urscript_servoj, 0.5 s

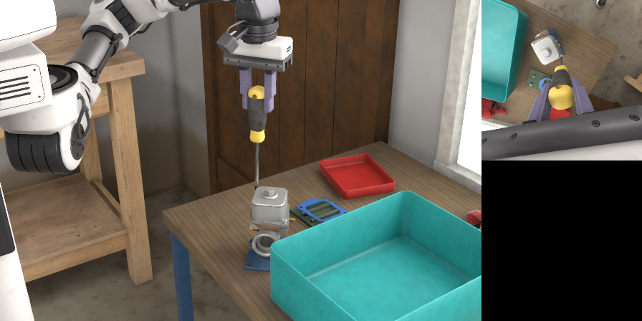R joints -51 106 63 117 62 106 71, 602 -73 299, -1 1 -100, -58 82 1, 31. Torso joints 615. Base. Camera 25 -997 758, 44 76 -47, 86 -52 -3
servoj([-0.8943, 1.8581, 1.0965, 2.0470, 1.0787, 1.8440, 1.2390])
rq_move(183)
set_torso([0.615])
set_base([0.000, 0.000, 0.0000])

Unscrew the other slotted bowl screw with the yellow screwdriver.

servoj([-0.9273, 1.9026, 1.1420, 2.0655, 1.0631, 1.7744, 1.2652])
rq_move(255)
set_torso([0.614])
set_base([0.000, 0.000, 0.0003])
